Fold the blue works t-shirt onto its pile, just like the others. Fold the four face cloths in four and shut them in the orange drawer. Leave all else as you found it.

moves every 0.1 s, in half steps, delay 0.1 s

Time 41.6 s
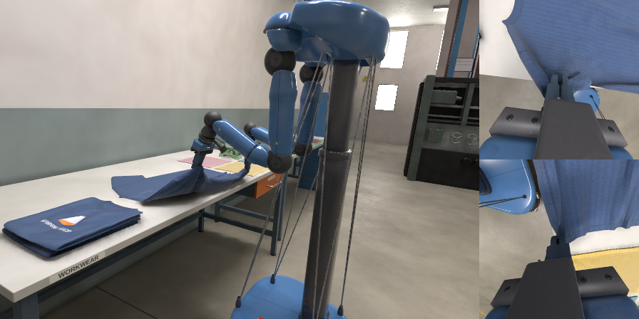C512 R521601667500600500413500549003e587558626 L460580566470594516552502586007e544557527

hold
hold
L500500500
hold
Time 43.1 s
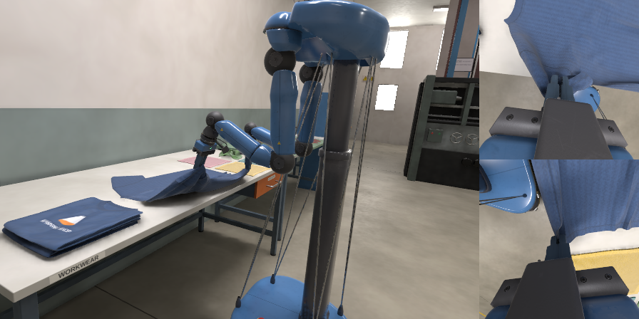C512 R521601667500600500412500548003e588558625 L462580565470594516552502586007e547557526

R519506495501484502500 L531512483497500497500
R526508491501478502500 L543516476496500495500
R530510490502474501500 L550520472496500493500
R528510490502472501500 L554524471496500493500
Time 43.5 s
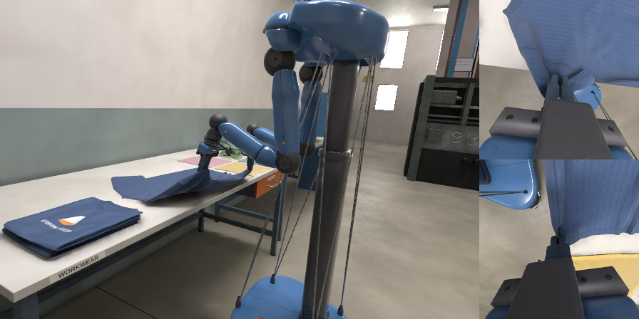C512 R525603666499600500407499537003e591558623 L468583561472595515552502586007e553556524

R528510490502472501500 L552526471496500493500
R526512491503472503500 L550526472495500491500
R524514489503472503500 L550526472495500489500
R523514492503472503500 L552528471493500489500
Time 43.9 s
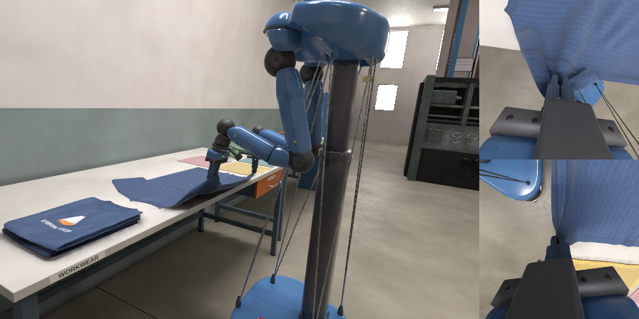C512 R531605664497600502401497517003e598557618 L479589555478597512552501585007e564553520

R523514492503470503500 L550528472492500488500
R523514492503472503500 L548528472492500488500
R521514492503474503500 L548528472492500488500
R517514493503474503500 L543528474494500487500
